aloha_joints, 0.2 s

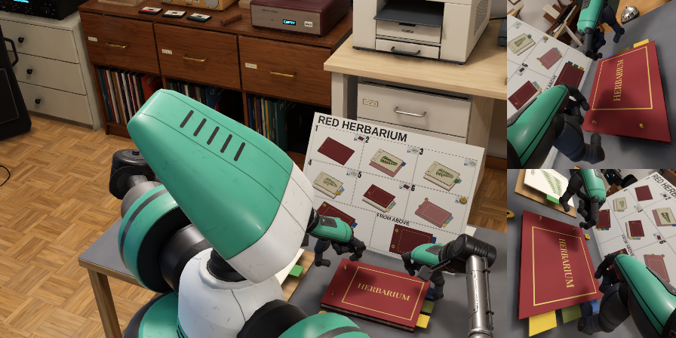R joints 63 16 -57 73 79 -65 -44, 544 62 46, 3 10 -99, 11 99 10, 30, tips 16 16 107, 16 78 108, 6 44 74, -10 40 66, -21 39 60. L joints 45 80 -58 126 51 -39 30, 454 226 46, 9 -5 -100, -89 45 -10, 27, tips 16 -18 109, 16 -77 111, 6 -43 73, -10 -40 65, -21 -39 59. Torso joints 237. Base. Camera -330 -687 1131, 44 70 -56, 82 -57 -7
[0.778, 1.391, -1.006, 2.197, 0.895, -0.686, 0.517, 0.28, 0.016, -0.018, 0.109, 0.016, -0.077, 0.111, 0.006, -0.043, 0.073, -0.010, -0.040, 0.065, -0.021, -0.039, 0.059, 1.094, 0.274, -1.000, 1.275, 1.379, -1.126, -0.764, 0.31, 0.016, 0.016, 0.107, 0.016, 0.078, 0.108, 0.006, 0.044, 0.074, -0.010, 0.040, 0.066, -0.021, 0.039, 0.060, 0.237, 0.000, 0.000, 0.000]

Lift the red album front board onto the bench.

[0.745, 1.364, -1.017, 2.173, 0.817, -0.675, 0.585, 0.27, 0.016, -0.015, 0.109, 0.016, -0.080, 0.111, 0.006, -0.043, 0.074, -0.010, -0.040, 0.066, -0.021, -0.039, 0.060, 1.097, 0.228, -1.001, 1.174, 1.403, -1.129, -0.847, 0.31, 0.016, 0.015, 0.107, 0.016, 0.078, 0.108, 0.006, 0.044, 0.075, -0.010, 0.040, 0.066, -0.021, 0.039, 0.059, 0.237, 0.000, 0.000, 0.000]
